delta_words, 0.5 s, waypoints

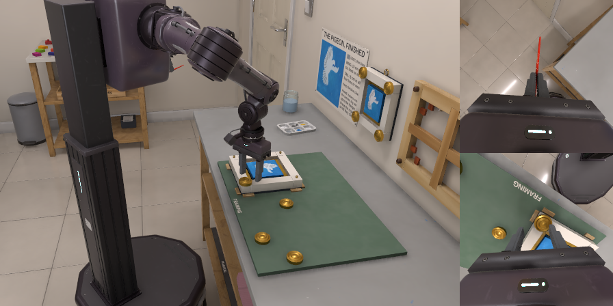R 69 637 1055, 0 100 0, -72 0 69, 52. L -263 527 1783, 26 91 33, 79 0 -62, 3. Base. Camera 725, 0 47 88, 100 -1 0

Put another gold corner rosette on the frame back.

R right 106 down 30 near 58 tipaway 0 open 6 L right 1 near 1 close 3
